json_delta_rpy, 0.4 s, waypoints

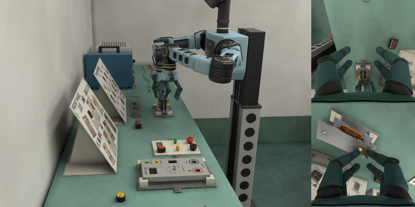R 381 58 111, 0 0 -100, -46 89 0, 15, tips 18 -15 131, 19 16 131, -19 17 131, -19 -16 131. L 363 236 161, 0 0 -100, 100 -1 0, 55, tips 19 36 131, 19 -35 131, -19 -35 131, -19 36 131. Base. Camera 582 1778 635, -9 -95 -31, -100 10 1

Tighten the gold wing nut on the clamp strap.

{"right": {"position": {"x": 1.2, "y": -3.1, "z": -0.3}, "rotation": {"roll": -0.1, "pitch": 0.1, "yaw": -12.4}, "grip": 0.00, "thumb": {"thumb_x": 0.0, "thumb_y": 10.3, "thumb_z": -4.1}, "index": {"index_x": 0.0, "index_y": -15.2, "index_z": -5.3}, "middle": {"middle_x": 0.0, "middle_y": -15.0, "middle_z": -5.3}, "ring": {"ring_x": 0.0, "ring_y": 14.5, "ring_z": -5.5}}, "left": {"position": {"x": 0.0, "y": 0.2, "z": 0.0}, "grip": 0.50, "thumb": {"thumb_x": 0.0, "thumb_y": 0.2, "thumb_z": 0.0}, "index": {"index_x": 0.0, "index_y": -0.3, "index_z": 0.0}, "middle": {"middle_x": 0.0, "middle_y": -0.3, "middle_z": 0.0}, "ring": {"ring_x": 0.0, "ring_y": 0.5, "ring_z": 0.0}}, "base": {"forward": 0.0, "left": -0.2, "turn_left": 0.0}}
